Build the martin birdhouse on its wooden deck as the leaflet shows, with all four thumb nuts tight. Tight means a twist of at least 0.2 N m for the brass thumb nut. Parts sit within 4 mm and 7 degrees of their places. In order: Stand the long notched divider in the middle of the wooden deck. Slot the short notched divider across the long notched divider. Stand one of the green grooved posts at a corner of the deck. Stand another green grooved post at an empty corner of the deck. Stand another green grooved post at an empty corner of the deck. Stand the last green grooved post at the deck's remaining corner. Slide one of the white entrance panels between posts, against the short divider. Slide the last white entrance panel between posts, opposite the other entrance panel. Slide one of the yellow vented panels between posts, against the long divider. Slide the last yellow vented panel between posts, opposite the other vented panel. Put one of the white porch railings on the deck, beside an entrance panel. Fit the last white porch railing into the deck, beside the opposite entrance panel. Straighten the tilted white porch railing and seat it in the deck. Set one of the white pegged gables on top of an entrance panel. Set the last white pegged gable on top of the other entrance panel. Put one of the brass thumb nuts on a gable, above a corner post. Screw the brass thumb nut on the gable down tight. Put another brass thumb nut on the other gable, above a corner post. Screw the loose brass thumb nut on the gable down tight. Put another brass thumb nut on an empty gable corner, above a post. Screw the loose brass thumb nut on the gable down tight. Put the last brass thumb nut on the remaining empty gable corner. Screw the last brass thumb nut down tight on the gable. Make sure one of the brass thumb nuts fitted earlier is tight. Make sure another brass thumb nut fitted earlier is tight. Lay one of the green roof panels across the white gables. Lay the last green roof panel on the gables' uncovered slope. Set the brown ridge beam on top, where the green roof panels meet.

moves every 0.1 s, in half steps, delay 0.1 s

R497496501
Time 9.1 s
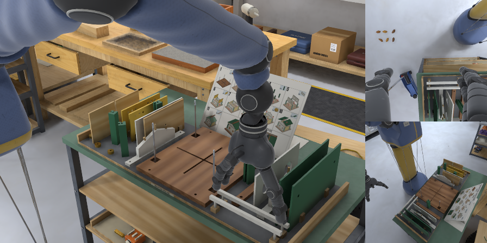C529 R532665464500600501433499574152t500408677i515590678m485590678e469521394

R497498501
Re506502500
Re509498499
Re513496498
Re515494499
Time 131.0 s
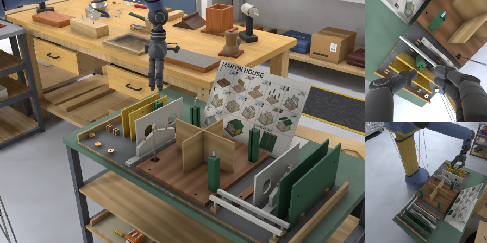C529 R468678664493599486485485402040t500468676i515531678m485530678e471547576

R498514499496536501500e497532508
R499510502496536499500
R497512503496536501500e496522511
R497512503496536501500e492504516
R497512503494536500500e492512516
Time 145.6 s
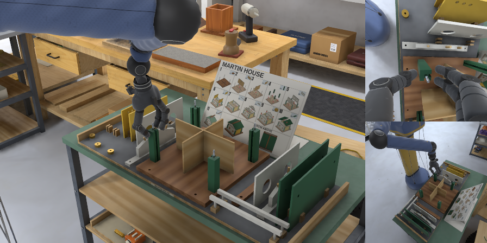C529 R466693606511598514567482572040t500468676i515531678m485531678e489562500

R496418522498480499500t500502500i500498500e503454503
R499440532496470499500t500507499i500495499m500495499
R499466538496464501500t500501501i500498501m500498501
R497486537496462501500t500505499i500496499m500496499
R497492537496462499500t500499501i500500501m500499501
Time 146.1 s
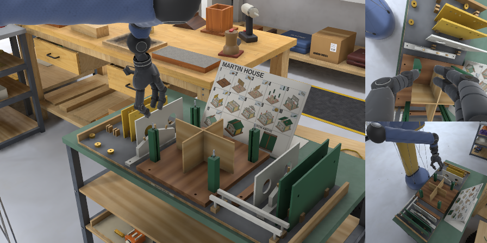C529 R466678614508599515547483587032t500472676i515527678m485527678e490554505

R497498537496464499500
R497500537498464499500m500502501e499496538
R497504537498462499500t500503499i500497499m500498499
R497508537498462499500t500501500i500499500m500499500
R497514539498464499500t500504499i500497499m500497499
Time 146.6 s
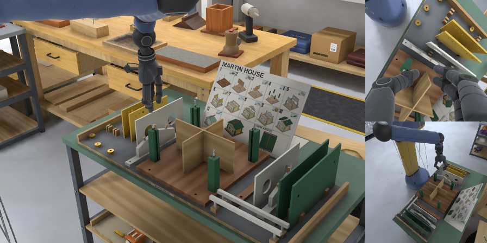C529 R465679625502599513509487599029t500474676i515525678m485526678e489553516

R499516540498464499500t500501500i500499500m500498500
R497516539496462499500t500504499i500496499m500497499e495504549
R497516537496462499500t500500501i500498501m500499501e495498549
R497516537498462499500t500504499i500497499m500498499
R497516537499464497500t500500501i500499501m500499501
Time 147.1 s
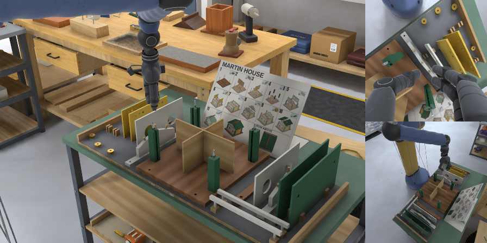C529 R466684634499599510477490597024t500476676i515523678m485523678e488554530

R495516538499464497500t500504499i500497499m500497499
R497516539498462499500t500500501i500499501m500499501
R497516537496462499500t500504499i500497499m500498499e488498557
R497518537496464499500t500500501i500499501m500499501
R497518539498464499500t500504499i500497499m500497499
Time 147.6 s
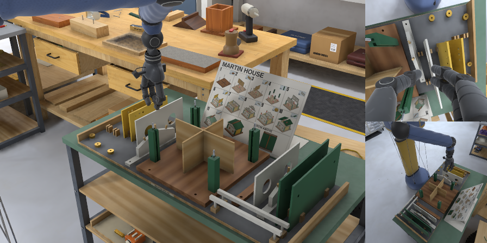C529 R465689645496600507444492582019t500479676i515520678m485521677e484554545

R497522533498466499500t500499501i500500501m500499501
R496518522499478497500
R495514513501488498500t500499500m500501500
R498508506t500499500m500499500
R497504501500498500500
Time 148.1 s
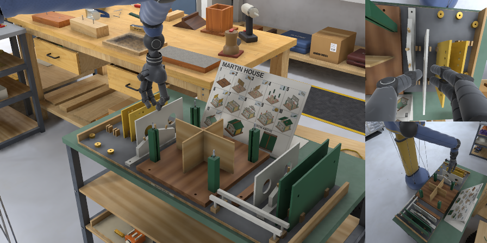C529 R465695652495600504427494568018t500479676i515520679m485520678e482556553

hold
hold
hold
R496504499
R496514499
R496526499
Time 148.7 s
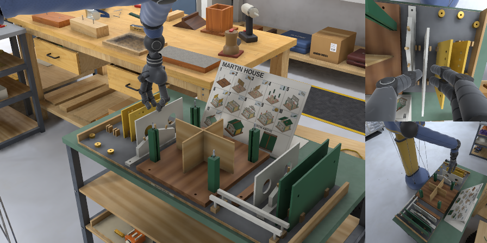C529 R465697652495600504427494568018t500479676i515520679m485519678e482557553

R498532499e495520513
R498526499e496516511
R497516501
R496506499
hold
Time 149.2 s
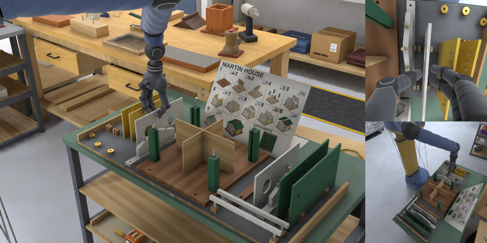C529 R465704652495600504427494568018t500479676i515520679m485519678e481561555

hold
Rt500504500i500495499m500496500
R497498501i500494499m500495500
Rt500504500
Rt500504500i500495500m500495500
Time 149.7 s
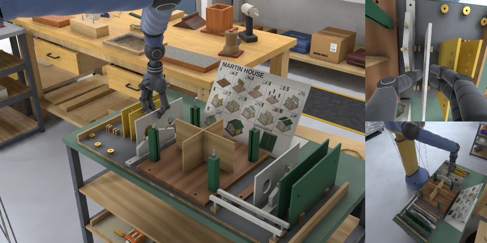C529 R465704652495600504427494568011t500482676i515516678m485516678e481561555

Rt500504500i500496500m500495500
Rt500504500i500496500m500495500
Rt500504500i500495500m500495500
Rt500499500i500499500m500500499
Rt500511495i500492496m500491496
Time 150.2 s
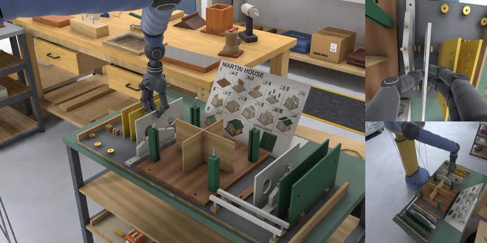C529 R465704652495600504427494568003t500485677i515511678m485511678e481561555

Rt500523488i500484492m500483491
Rt500531482i500477488m500476488
hold
hold
R498482499t500528484
R498466499
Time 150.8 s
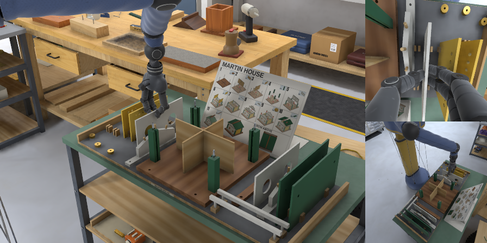C529 R465704652495600504427494568000t500488675i515510677m485510677e481560555

R500440500500502500500
R505418498500506500500
R520404492500516500500e508450473
R530402487499524502500e510448465
R539400486499530502500e507454462
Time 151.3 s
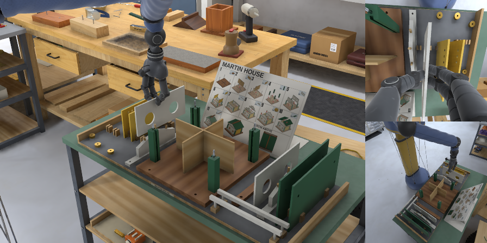C529 R469684650496600505433493574000t500488675i515510677m485510677e484548547

R542404483498532499500e506458464
R545408482498534499500e506466466
R546408484499536502500e505460463
R545424480499536502500
R547432481498536499500
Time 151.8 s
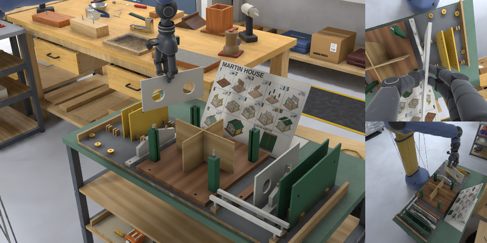C529 R481660645497600507460493591000t500488675i515510677m485510677e485537535

R548452483498538499500
R547478483498538499500
R547492481500536500500
R547498481500536500500
R545500480500538500500e503510491
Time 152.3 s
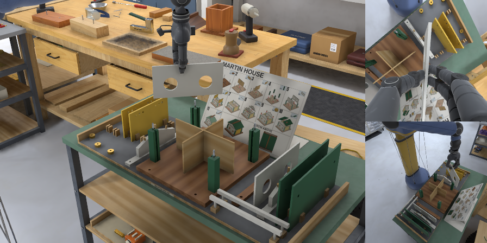C529 R495651640498600507494493600000t500488675i515510677m485510677e487537528

R545500480500538500500
R545500480500536500500
R547502481498536499500
R547500481499536497500
R547500483501538498500
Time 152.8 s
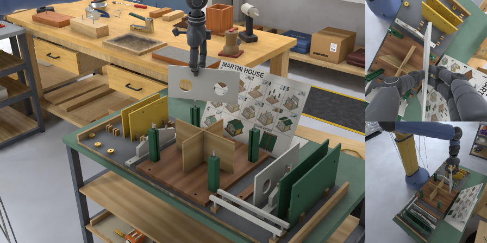C529 R509653635500600507530494595000t500488675i515510677m485510677e488540524

R545500482500538500500
R545500480500536500500e501510496
R545504480501536498500
R543510481501534498500
R527528489500524500500
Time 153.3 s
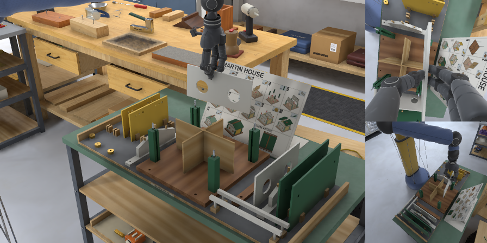C529 R523654630502600507561493579000t500488675i515510677m485510677e488543522

R510540495498510499500
R500534500499502497500
R497518501
R496508499
hold
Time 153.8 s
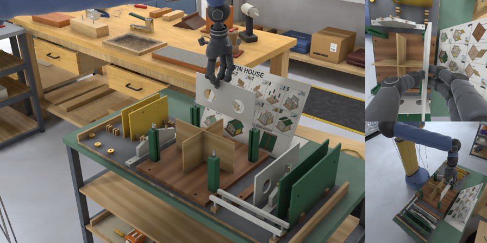C529 R526663629503600506567493574000t500488675i515510677m485510677e488548523

R496498499
hold
hold
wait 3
R496494501
hold
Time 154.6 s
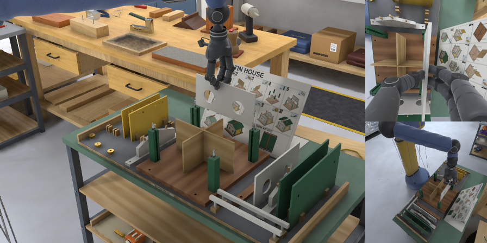C529 R526664629503600507567493574000t500488675i515510677m485510677e488548523

R496496501
hold
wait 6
R496502501501502498500
R494508500503502497500
R496510499
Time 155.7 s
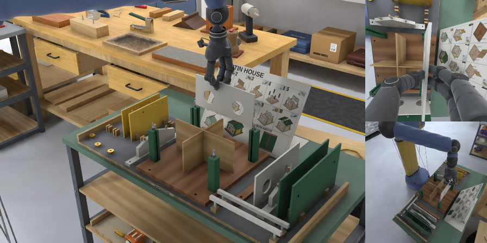C529 R526665629504600507568492573000t500488675i515510677m485510677e489549522

R498506499
R497502501
R496502501
R497500497500498500500e499498510
R498500493e499498502
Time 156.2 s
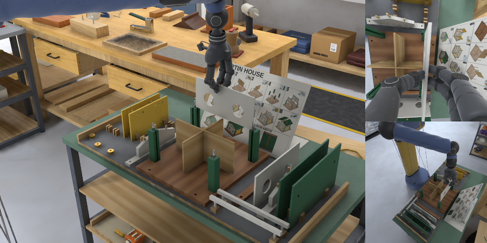C529 R526667628504600508567492574000t500488675i515510677m485510677e489549522

R498498495501498498500e501506504
R497500497
R499498502500502500500
R497504501
R501496504498504499500
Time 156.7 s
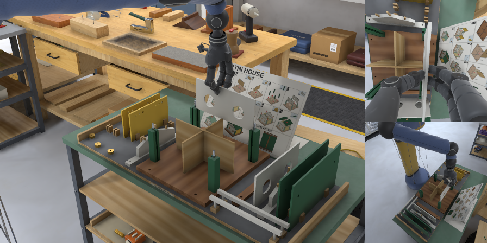C529 R526668628504600508567491574000t500488675i515510677m485510677e489550522

R501496504
R496498501
R492500497501498498500
R492502499499498497500
R490506503497498497500
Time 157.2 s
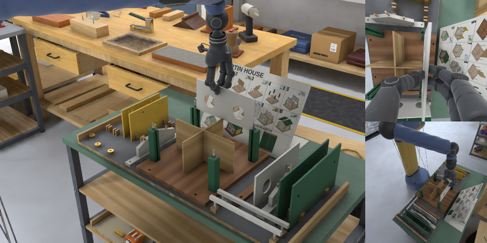C529 R526669628505600507568491573000t500488675i515510677m485510677e489550523

R492504506497500497500
hold
hold
hold
R496506499
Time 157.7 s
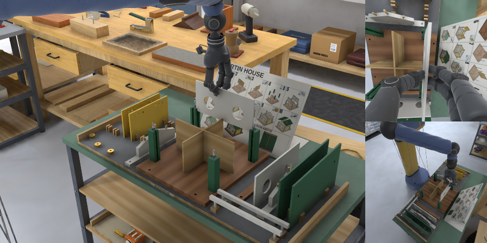C529 R526670629506600506568492573000t500488675i515510677m485510677e488551524

R497518501
R497534503i500477488
R497548503
R496562501
R496570499e496544518
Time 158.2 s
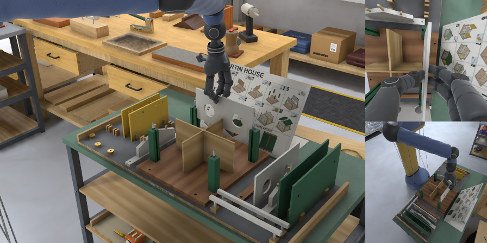C529 R526682629506600505568492573000t500488675i515510677m485510677e488558527

R498568499501500498500e495542520
R496560499e496538522
R496546499
R496528499
R496518499
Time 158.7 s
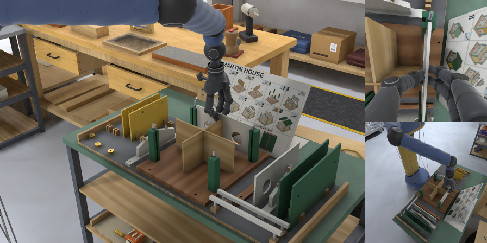C529 R526698629506600506567492573000t500488675i515510677m485510677e487566530

R496512499
R497504501
R497498501
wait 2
Rt500515493i500488495m500488495
Rt500499500i500499500m500499500
Rt500498500i500501500m500501500
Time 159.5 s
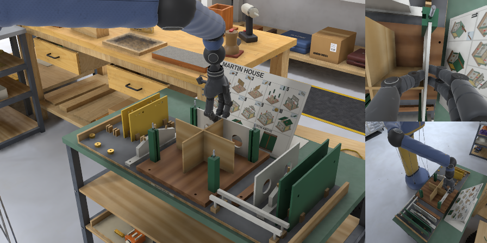C529 R526699629506600506567491573001t500486676i515510677m485511678e487567530

Rt500498500i500502500m500502500
hold
Rm500501500
Rt500497500i500504500m500504500
Rt500496500
